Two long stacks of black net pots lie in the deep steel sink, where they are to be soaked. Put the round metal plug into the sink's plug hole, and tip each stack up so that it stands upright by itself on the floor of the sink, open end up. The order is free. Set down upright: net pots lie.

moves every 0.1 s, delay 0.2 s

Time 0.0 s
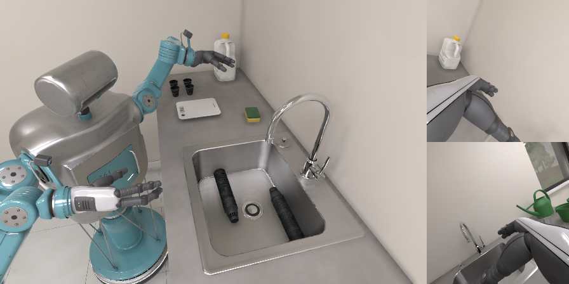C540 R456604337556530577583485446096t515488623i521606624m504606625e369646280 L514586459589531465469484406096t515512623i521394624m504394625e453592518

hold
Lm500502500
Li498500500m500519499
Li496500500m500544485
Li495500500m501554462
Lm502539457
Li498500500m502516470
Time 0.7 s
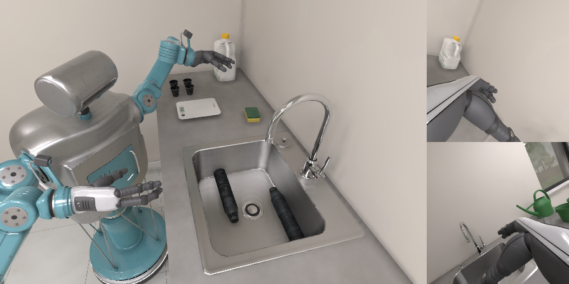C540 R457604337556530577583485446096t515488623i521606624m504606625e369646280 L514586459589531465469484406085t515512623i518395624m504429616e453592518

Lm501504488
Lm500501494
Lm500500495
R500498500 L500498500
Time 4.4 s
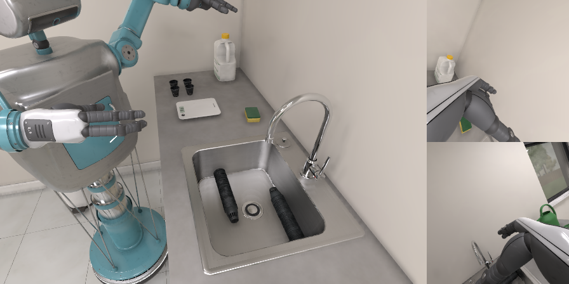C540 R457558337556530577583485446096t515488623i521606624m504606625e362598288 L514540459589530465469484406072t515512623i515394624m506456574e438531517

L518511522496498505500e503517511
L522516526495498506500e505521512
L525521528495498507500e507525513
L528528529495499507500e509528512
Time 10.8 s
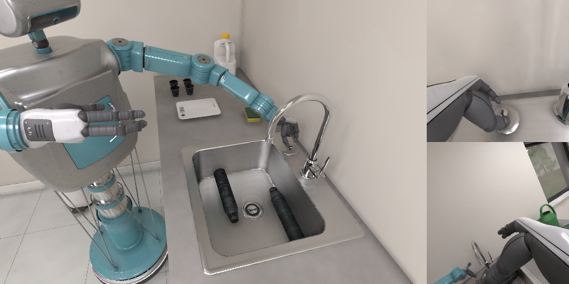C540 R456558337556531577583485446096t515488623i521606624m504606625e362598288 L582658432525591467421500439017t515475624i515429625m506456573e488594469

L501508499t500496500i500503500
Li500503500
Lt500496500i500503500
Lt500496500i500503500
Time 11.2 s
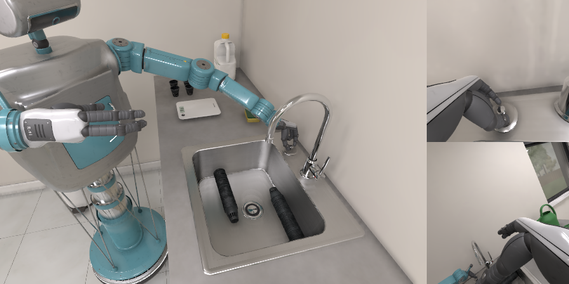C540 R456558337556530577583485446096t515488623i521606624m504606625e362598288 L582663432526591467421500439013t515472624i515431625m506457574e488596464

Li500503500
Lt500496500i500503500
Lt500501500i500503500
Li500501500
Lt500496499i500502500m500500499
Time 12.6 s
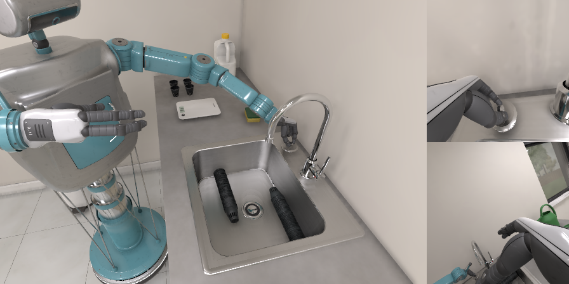C540 R457558337556530577583485446096t515488623i521606624m504606625e362598288 L579657430525591467420501440006t515467624i516436625m506456568e488593470

L460512475500507501500t501491498i501509498m500500497
L465518472500507501500t501489497i501510497m500499498
L472526470500506501500i502511497m500499498
L477533468500506500500t501488497i502512497
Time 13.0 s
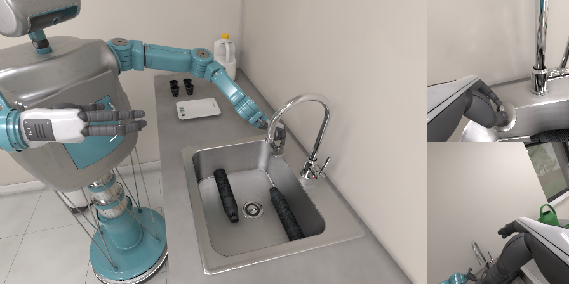C540 R456558337555530577583485446096t515488623i521606624m504606625e362598288 L563657421522591465415501448005t515467624i515437625m507456565e487592479

L480536467500505500500
L481538467499505500500t501488496e499518472
L481538467499505500500i502512496e497519470
L481538467500505500500e494522469
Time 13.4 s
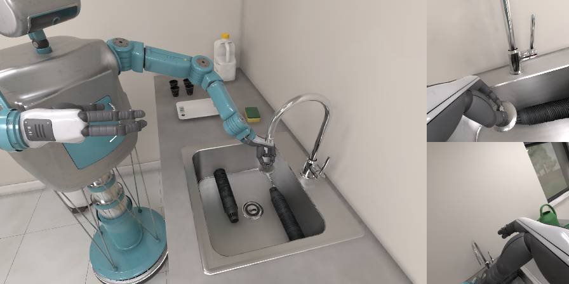C540 R457558337556530577583485446096t515488623i521606624m504606625e362598288 L554668410519591463411500455005t515466624i516437625m507455563e487598472

L482536468500505500500
L483533471500504500500
L486525477500503500500
L491517485500502500500
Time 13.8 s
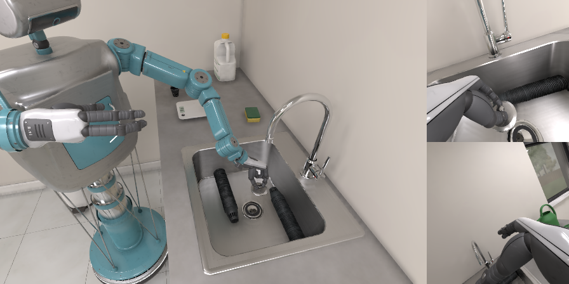C540 R456558337556531577583485446096t515488623i521606624m504606625e362598288 L545686394516591461407500462005t515466624i516437625m507455563e484607460

L496509492
L498504496500501500500
hold
hold
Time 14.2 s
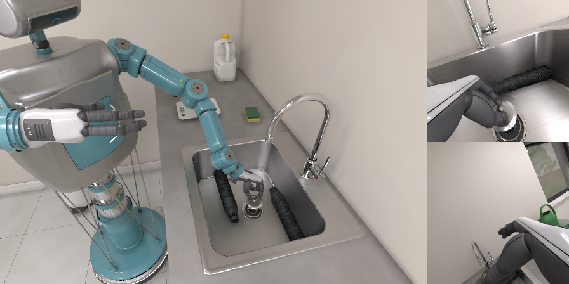C540 R456558337556530577583485446096t515488623i521606624m504606625e362598288 L541694387514591461406500465005t515466624i516437625m507455563e481612452

hold
L500505500
L499511499
L498518499
L498521499
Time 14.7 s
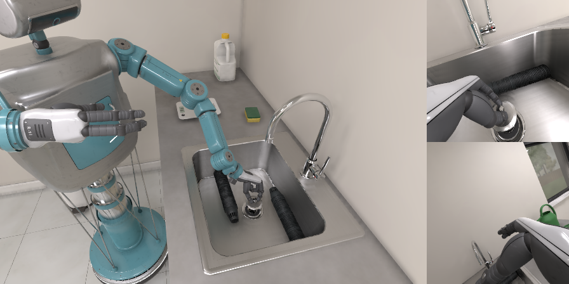C540 R456558337556530577583485446096t515488623i521606624m504606625e362598288 L541695387514591461406500466005t515466624i516437625m507455563e481613451

L498521499
L499515499
L500510500e494503489
L501505500t502490497i501509497e497500492
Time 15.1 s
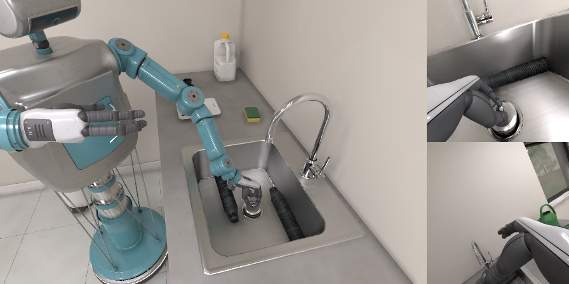C540 R457558337556531577583485446096t515488623i521606624m504606625e362598288 L540702386514591461406500466005t515466624i516437625m507455563e477618446

L501502499t500497499i500503499e499500495
L500502500t500501500i500499500e499501498
Lt500501500i500499500
Lt500502500i500498500
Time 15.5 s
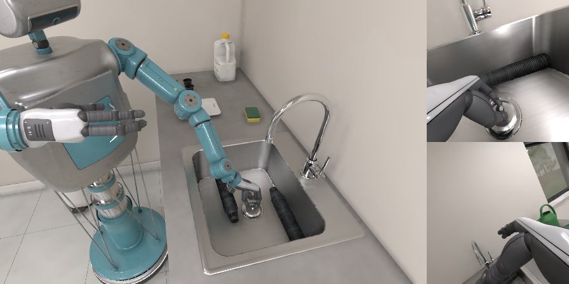C540 R456558337556530577583485446096t515488623i521606624m504606625e362598288 L540706386514591461406500466006t515467624i516437625m507455563e475619442

Lt500502500i500498500
Lt500507500i500494500m500500502
Lt500512500i500489500m500501506
Lt500507500i499494500m500502507
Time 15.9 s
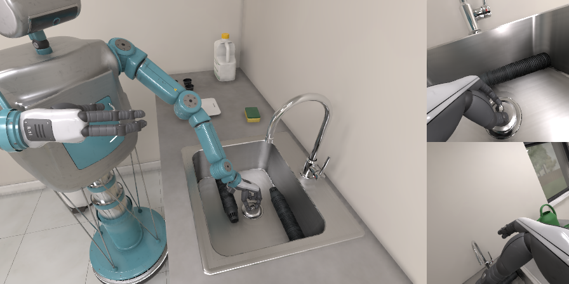C540 R456558337556530577583485446096t515488623i521606624m504606625e362598288 L540706386514591461406500466009t515469624i516435625m507455563e475619442

L500497500t500504500m500501507
L500493500t500506500i500495500m500500505
L501484501t500509500i500493500m500499504
L503474502
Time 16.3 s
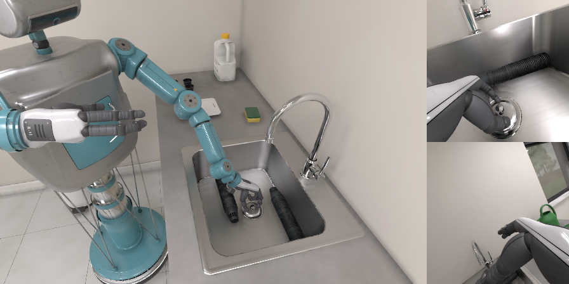C540 R456558337556530577583485446096t515488623i521606624m504606625e362598288 L540706386514591461406500466021t515478624i515427625m507457570e475619443

L504472502
L504478502
L502487502
hold
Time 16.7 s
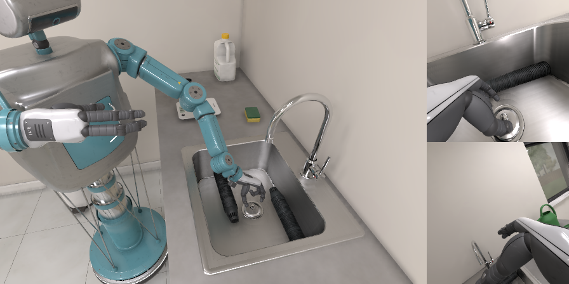C540 R456558337556530577583485446096t515488623i521606624m504606625e362598288 L541697387514591461406500466033t515486624i515420625m507456574e480613449

hold
hold
Lt500501500i500498500m500500501
Lt500507501i502491502m499499514
Lt500516501i504484501m498489534
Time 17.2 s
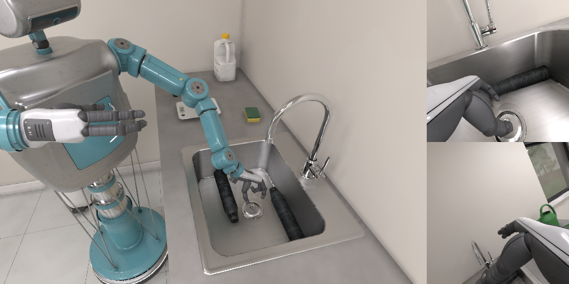C540 R456558337556530577583485446096t515488623i521606624m504606625e362598288 L542694387514591461406500466034t515487624i515420625m507456574e482611451

Lt501520499i505480499m498459546
Lt501517497i504487498m499446533
Li503491498m500456515
Lt500505499m500474502
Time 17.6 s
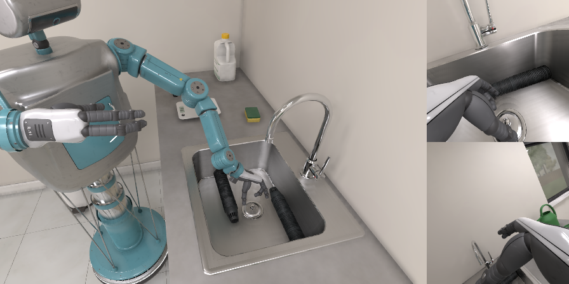C540 R456558337556530577583485446096t515488623i521606624m504606625e362598288 L541694387514591461406500466064t515502625i518403626m504443611e482611451

Lm500488500
hold
Lt500497501i500501500m500500499
L499500500t500491501i500506501m500507500
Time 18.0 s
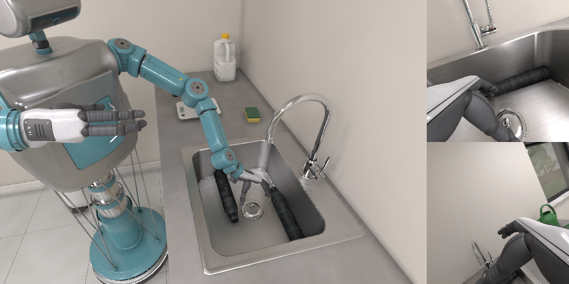C540 R456558337556530577583485446096t515488623i521606624m504606625e362598288 L541694387514591461406500466096t515512623i521394624m504395625e482611451

L496500502502499502500t500489501i500508501m500512500
L490498505504499505500t500494500i500508500m500506500
L484496507505499508500t500496500i500506500m500505500
L478492510506500511500t500497500i500502500m500502500
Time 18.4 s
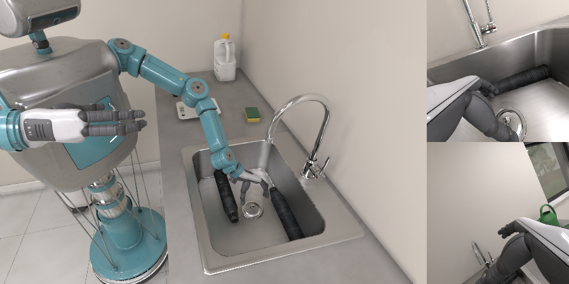C540 R456558337556530577583485446096t515488623i521606624m504606625e362598288 L540694388513592463406499465085t515502624i521401625m504403625e482611451

L474489512507501513500t500492501i500504501m500504500
L471487515506504513500t500499500i500502500m500501500
L470487518503507513500i500501500
L472490521501509512500
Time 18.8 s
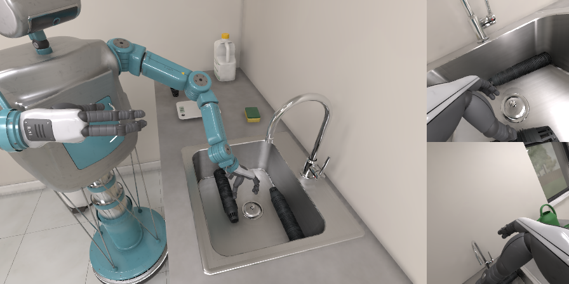C540 R456558337556530577583485446096t515488623i521606624m504606625e362598288 L530690392498596471407487465075t515497625i521407626m504407625e485606456

L474495522500509510500t500502500
L480499518499508507500
L488501512499505505500
L494501507499503503500
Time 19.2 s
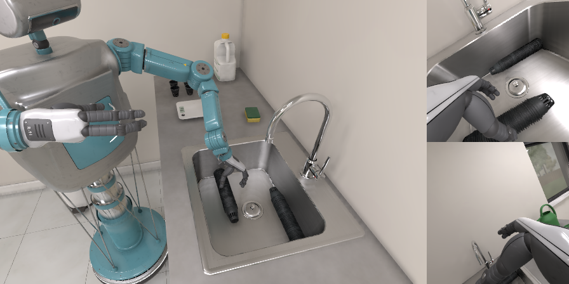C540 R456558337556530577583485446096t515488623i521606624m504606625e362598288 L518687401480594473407474476078t515500624i521407625m504407625e487600468

hold
L499501501
hold
L500500500
